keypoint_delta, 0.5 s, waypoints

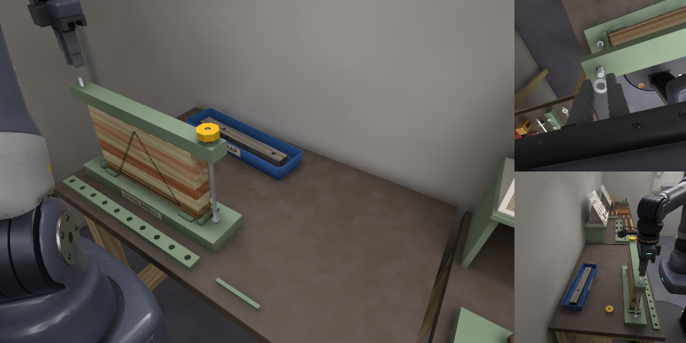R -392 258 702, 1 100 1, 80 0 -59, 18. Base. Camera 1363, 1 62 78, 100 -2 0

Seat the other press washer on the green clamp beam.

R502510502503499497496499502 B500500500
